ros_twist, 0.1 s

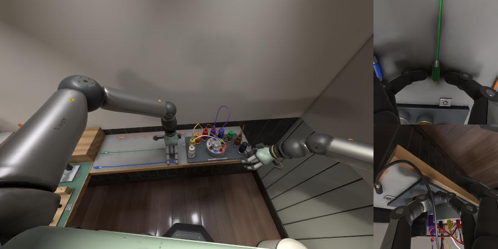R 510 -290 889, 27 46 -85, -86 51 0, 0, tips 0 -9 144, 23 41 147, 0 6 145, -23 41 147. L 558 126 850, 0 0 -100, 99 15 0, 25, tips 0 23 129, 23 -103 129, 0 -21 131, -23 -101 130. Base. Camera 136 5 1512, 69 6 -72, 8 -100 0

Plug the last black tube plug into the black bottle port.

right_twist: {linear: {x: -0.056, y: -0.059, z: 0.119}, angular: {x: 0.00, y: 0.00, z: 0.00}}
right_gripper: {position: 0.000}
right_thumb: {thumb_x: 0.000, thumb_y: 0.000, thumb_z: 0.000}
right_index: {index_x: 0.000, index_y: 0.000, index_z: 0.000}
right_middle: {middle_x: 0.000, middle_y: 0.000, middle_z: 0.000}
right_ring: {ring_x: 0.000, ring_y: 0.000, ring_z: 0.000}
left_twist: {linear: {x: 0.000, y: 0.000, z: 0.000}, angular: {x: 0.00, y: 0.00, z: 0.00}}
left_gripper: {position: 0.025}
left_thumb: {thumb_x: 0.000, thumb_y: 0.000, thumb_z: 0.000}
left_index: {index_x: 0.000, index_y: 0.000, index_z: 0.000}
left_middle: {middle_x: 0.000, middle_y: 0.000, middle_z: 0.000}
left_ring: {ring_x: 0.000, ring_y: 0.000, ring_z: 0.000}
cmd_vel: {linear: {x: 0.000, y: 0.000}, angular: {z: 0.00}}
